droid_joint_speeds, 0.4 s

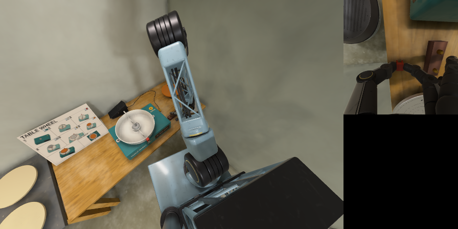R joints -4 43 -28 138 105 24 -137, 492 -134 754, 16 5 -99, 94 29 17, 13, tips 0 -21 175, 30 117 164, 0 15 176, -30 115 165. Torso joints 485. Camera 8 174 1627, 54 -23 -81, -40 -92 0

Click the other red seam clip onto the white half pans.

[0.02, -0.22, 0.01, 0.03, -0.41, -0.11, 0.36, 1.00, 0.000, 0.000, 0.000, 0.000, -0.020, 0.015, 0.000, 0.000, 0.000, 0.000, -0.019, 0.012, 0.000]
